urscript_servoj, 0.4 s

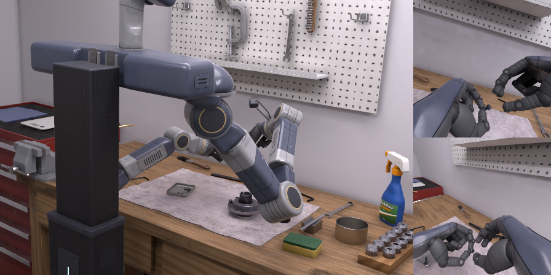R joints 41 43 -52 98 69 -73 13, 506 -59 199, -14 57 -81, 89 43 15, 17, tips 15 31 124, 24 63 125, 6 63 125, -10 40 66, -22 39 60. L joints 85 -11 -108 110 -13 -44 61, 506 -31 150, 43 -70 -57, -89 -43 -15, 0, tips 18 -37 105, 20 -53 108, 6 -45 65, -10 -42 57, -22 -41 52. Torso joints 679. Base. Camera -932 -956 677, 78 57 -26, 60 -80 4
servoj([0.7211, 0.7563, -0.9101, 1.7136, 1.1994, -1.2691, 0.2252]) # right
rq_move(209) # right
set_thumb([0.015, 0.031, 0.124]) # right
set_index([0.024, 0.063, 0.125]) # right
set_middle([0.006, 0.063, 0.125]) # right
set_ring([-0.010, 0.040, 0.066]) # right
set_little([-0.022, 0.039, 0.060]) # right
servoj([1.4779, -0.1992, -1.8916, 1.9185, -0.2236, -0.7744, 1.0660]) # left
rq_move(255) # left
set_thumb([0.018, -0.037, 0.105]) # left
set_index([0.020, -0.053, 0.108]) # left
set_middle([0.006, -0.045, 0.065]) # left
set_ring([-0.010, -0.042, 0.057]) # left
set_little([-0.022, -0.041, 0.052]) # left
set_torso([0.679])
set_base([0.000, 0.000, 0.0000])

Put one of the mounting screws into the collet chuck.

servoj([0.7263, 0.7004, -0.9233, 1.7195, 1.1735, -1.2260, 0.1966]) # right
set_index([0.024, 0.063, 0.126]) # right
set_little([-0.022, 0.040, 0.060]) # right
rq_move(254) # left
set_thumb([0.018, -0.040, 0.104]) # left
set_index([0.020, -0.049, 0.106]) # left
set_ring([-0.011, -0.042, 0.057]) # left
set_little([-0.021, -0.040, 0.053]) # left
set_base([0.000, 0.000, 0.0002])
